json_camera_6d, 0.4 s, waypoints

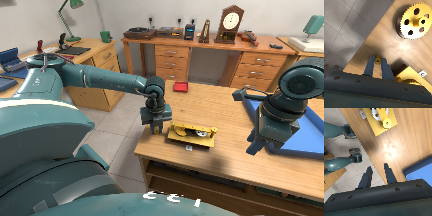R 255 103 373, 0 75 66, 48 -58 66, 34. L -23 94 550, 0 75 66, 97 -15 17, 21. Base. Head 38 42. Camera 452, 0 -75 -67
{"right": {"position": [0.255, 0.103, 0.373], "rotation": [-0.879, -0.317, 0.357, 0.477, -0.581, 0.659], "gripper": 0.034}, "left": {"position": [-0.023, 0.094, 0.550], "rotation": [-0.225, -0.648, 0.728, 0.974, -0.146, 0.172], "gripper": 0.021}, "base": [0.000, 0.000, 0.000], "head": [0.661, 0.729]}

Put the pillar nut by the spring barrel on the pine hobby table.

{"right": {"position": [0.255, 0.103, 0.373], "rotation": [-0.879, -0.317, 0.357, 0.477, -0.581, 0.659], "gripper": 0.034}, "left": {"position": [-0.023, 0.094, 0.550], "rotation": [-0.226, -0.648, 0.728, 0.974, -0.147, 0.172], "gripper": 0.032}, "base": [0.000, 0.000, 0.000], "head": [0.659, 0.729]}
